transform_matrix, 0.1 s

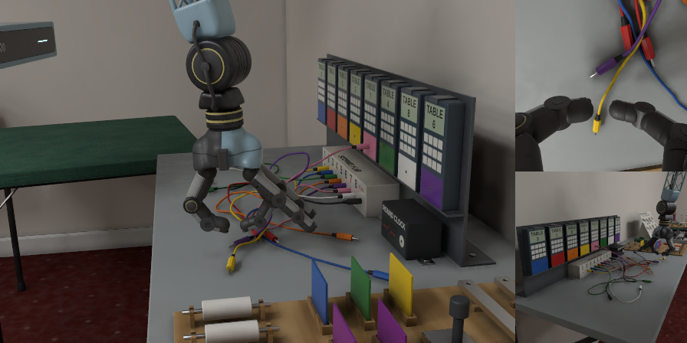R 619 -241 45, 5 0 -100, 100 -2 5, 16, tips 0 -21 157, 30 125 157, 0 19 160, -30 125 157. Base. Camera 705 -1193 411, -5 96 -27, 100 4 -3
matrix: 0.024 0.998 0.054 0.619 1.000 -0.024 -0.003 -0.241 -0.002 0.054 -0.999 0.045; gripper: 0.016; thumb: 0.000 -0.021 0.157; index: 0.030 0.125 0.157; middle: 0.000 0.019 0.160; ring: -0.030 0.125 0.157
base: 0.000 0.000 0.000

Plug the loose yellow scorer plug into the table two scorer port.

matrix: 0.077 0.996 0.054 0.618 0.997 -0.076 -0.006 -0.274 -0.002 0.054 -0.999 0.050; gripper: 0.017; thumb: 0.000 -0.020 0.157; middle: 0.000 0.020 0.160
base: 0.000 0.000 0.001
